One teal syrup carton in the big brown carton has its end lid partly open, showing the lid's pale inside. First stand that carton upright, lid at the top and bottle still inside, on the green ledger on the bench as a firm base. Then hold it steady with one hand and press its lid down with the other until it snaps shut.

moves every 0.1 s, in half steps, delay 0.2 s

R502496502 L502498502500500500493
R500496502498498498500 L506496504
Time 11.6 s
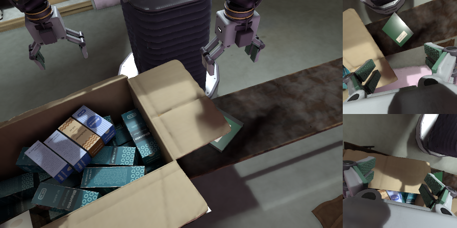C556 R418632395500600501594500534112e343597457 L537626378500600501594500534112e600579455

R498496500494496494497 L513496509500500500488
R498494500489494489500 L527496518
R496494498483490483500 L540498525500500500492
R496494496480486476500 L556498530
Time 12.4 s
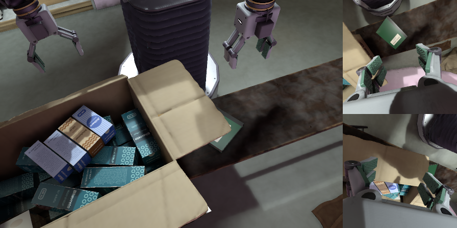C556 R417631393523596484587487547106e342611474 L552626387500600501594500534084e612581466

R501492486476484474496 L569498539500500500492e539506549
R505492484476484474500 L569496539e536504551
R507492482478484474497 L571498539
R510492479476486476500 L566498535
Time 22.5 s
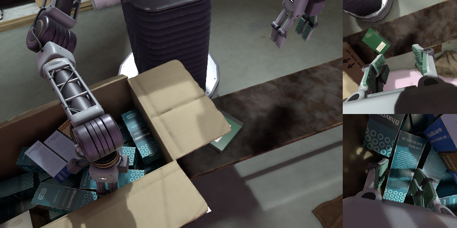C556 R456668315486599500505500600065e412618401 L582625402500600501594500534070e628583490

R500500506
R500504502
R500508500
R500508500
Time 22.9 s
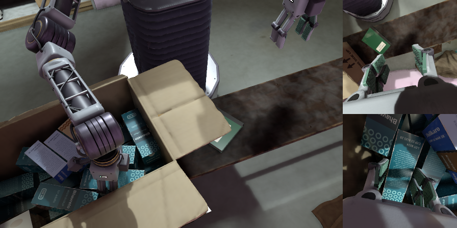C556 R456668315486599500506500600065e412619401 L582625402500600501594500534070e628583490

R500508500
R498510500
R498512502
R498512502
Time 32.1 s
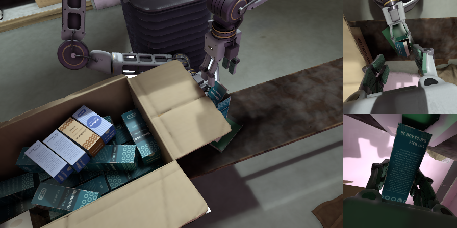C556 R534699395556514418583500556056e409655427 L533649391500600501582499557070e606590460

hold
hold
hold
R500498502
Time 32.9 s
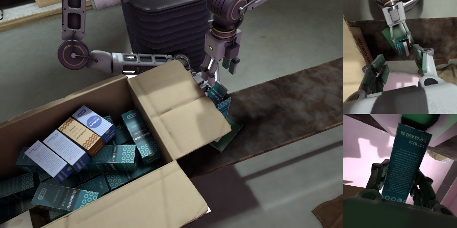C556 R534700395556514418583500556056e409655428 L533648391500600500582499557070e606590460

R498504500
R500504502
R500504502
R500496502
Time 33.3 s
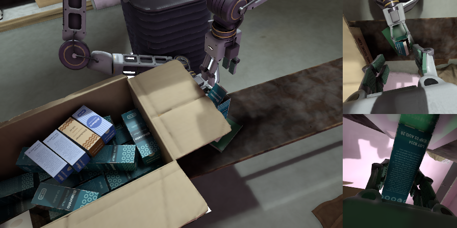C556 R534702395556514418583500556056e410656428 L533648391500600501582499557070e606590460

hold
hold
hold
hold
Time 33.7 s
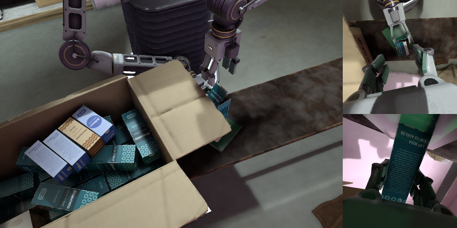C556 R534702395556514418583500556056e410656428 L533649391500600501582499557070e606590460

hold
R498498502 L500504502500500500481
L500510500500500500462
L500522500
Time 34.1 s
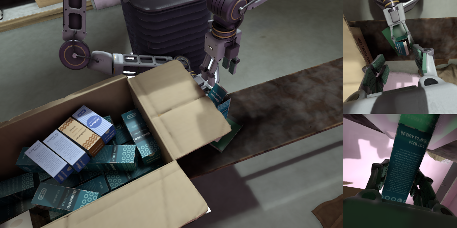C556 R534702395556514418583500556056e410656428 L533648391500600501582499557070e606590460

L500530500500500500460
L500536502500500500471
L500534500500500500477
L498534500
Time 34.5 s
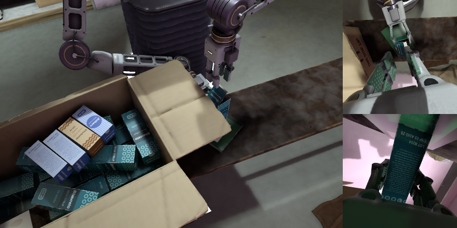C556 R534702395556514418583500556056e410656428 L533654391500600501582499557016e605593460

L500534500
L504534502
L506530504
L509526509
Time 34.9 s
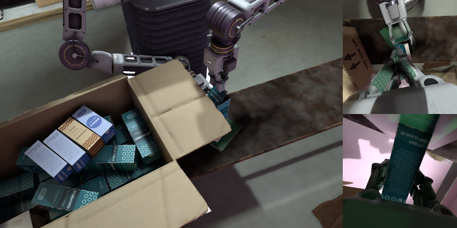C556 R534702395556514418583500556056e410656428 L533662391500600501582499557000e605597460

L511522509e509502509
L513522511e509502509
L513520511
L513524511
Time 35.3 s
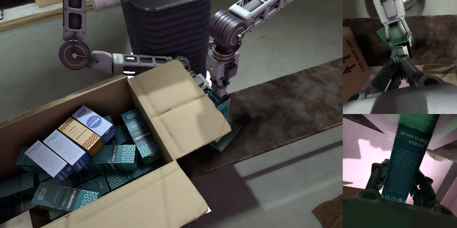C556 R534702395556514418583500556056e410656428 L535668392500600501582499557000e606598461

L510524507
L506522506
L504516504
L502510502
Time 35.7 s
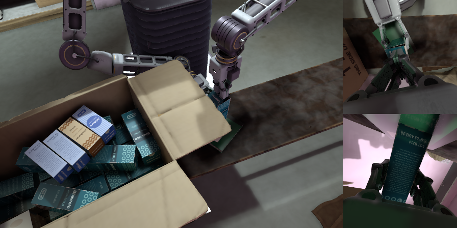C556 R534702395556514418583500556056e410656428 L538674394500600501582499557000e608601463

L500506502
hold
hold
hold
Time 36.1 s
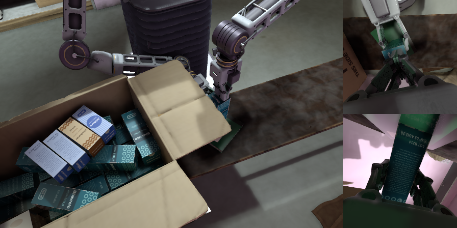C556 R534702395556514418583500556056e410656428 L538677394500600501582499557000e608601463

L500490500
R500500500500500500540 L500480500498500500525
R500500500500500500540 L500464502
R500498500500500500540 L500448502500500500540
R500496502500500500532 L500430502500500500540
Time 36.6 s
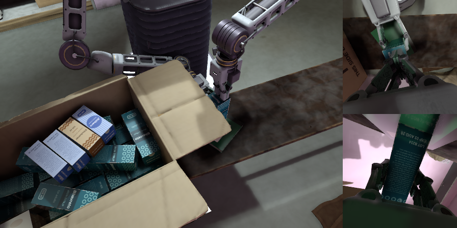C556 R534702395556514418583500556057e410656428 L538675394500600500582500557000e608601463

R500496502 L498426502e500466496
Re509488485 L498450502
Re516476469
Re521472463 L500498502
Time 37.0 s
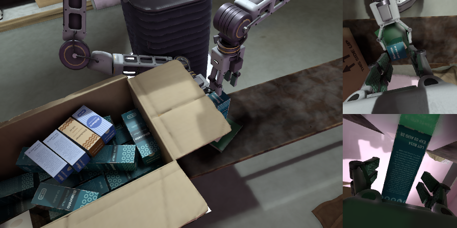C556 R534702395556514418583500556100e410655427 L538661394500600500582500557051e610594464

Re521472465
Re522472468
Re524472468
Re526470470
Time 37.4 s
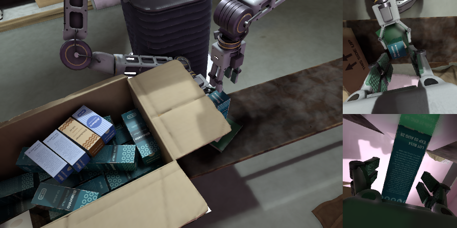C556 R534702395556514418583500556100e415649420 L538660394500600500582500557051e610594464

Re528470470
Re530468472
Re530470474
R500496502e532468476
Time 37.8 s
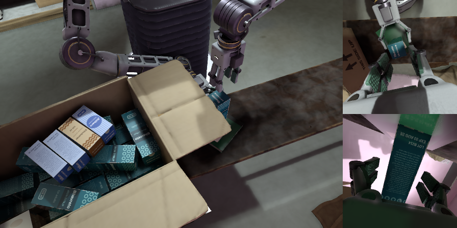C556 R534702395556514418583500556100e419644415 L538660394500600500582500557051e610594464

Re534468476
Re534468478
Re536470481
Re538468481
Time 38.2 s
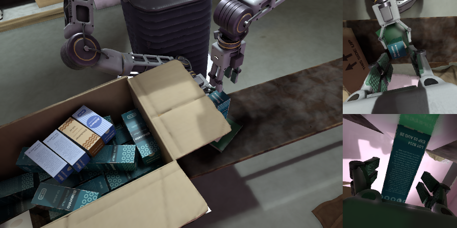C556 R534702395556514418583500556100e425638410 L538660394500600500582500557051e610594464

Re539466483
Re539468487
Re539468489
R500498502e541468491
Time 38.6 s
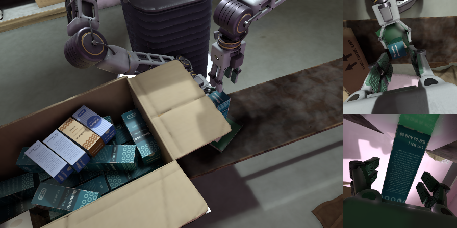C556 R534702395556514418583500556100e435629405 L538660394500600500582500557051e610594464

Re541466491
Re543468493
Re542470497 L500496500500500500519
R498494504e536472499 L500476500
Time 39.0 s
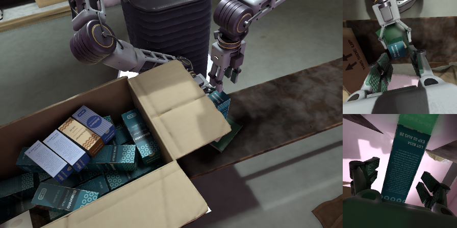C556 R534702395556514418583500556100e444622403 L538660394500600500582500557051e610594464

R493490510e524478498 L498444502
R486486523e510486497 L498434502
R478478532e498488496 L498446502
R475472538e490492495 L498470502
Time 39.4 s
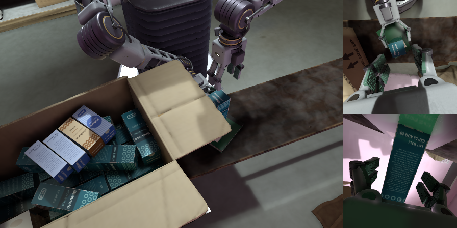C556 R533701397556514418583500556100e449617402 L538653394500600500582500557070e610591464

R473472538e490492495
R478478532e498492496 L500496502
R484482523e508488499
R491490513e510490499
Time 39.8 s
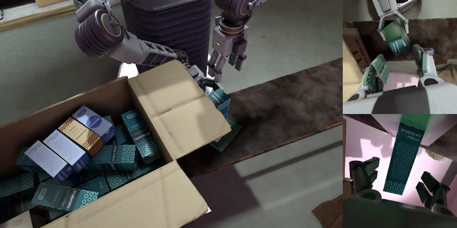C556 R528696404556515418583500556100e448614401 L538648394500600500582500557070e610589464

hold
R500498502
hold
hold
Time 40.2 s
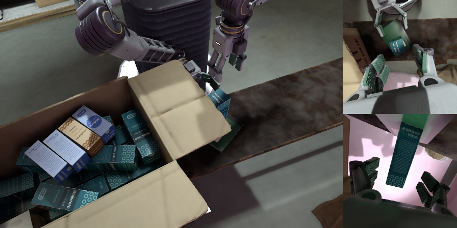C556 R526695407556514418583500556100e449613401 L538648394500600500582500557070e610589464

hold
hold
hold
hold
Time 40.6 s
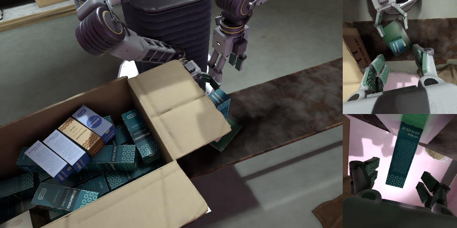C556 R526695407555514418583500556100e449613401 L538648394500600500582500557070e610589464

hold
hold
hold
hold
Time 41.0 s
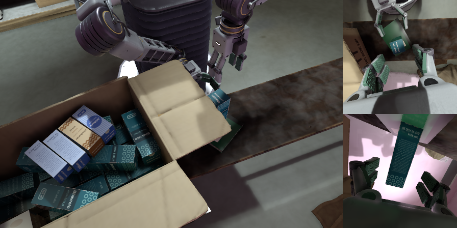C556 R526695407555514418583500556100e449613401 L538648394500600500582500557070e610589464

done
